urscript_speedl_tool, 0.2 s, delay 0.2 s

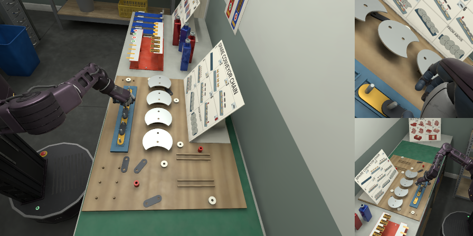R -173 624 551, -2 100 4, 100 2 5, 21, tips 14 16 91, 14 62 92, 5 37 62, -8 34 56, -18 33 50. Base. Camera 1527, 8 78 61, 99 -11 0

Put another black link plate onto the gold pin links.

speedl(in_tool([-0.034, 0.053, -0.027, -0.06, -0.22, -0.41]), a=5)
rq_move(103)
set_thumb([-0.001, -0.057, 0.053])
set_index([-0.001, 0.064, 0.045])
set_middle([0.000, 0.000, 0.000])
set_ring([0.000, 0.000, 0.000])
set_little([0.000, 0.000, 0.000])
set_base([0.000, 0.000, 0.00])
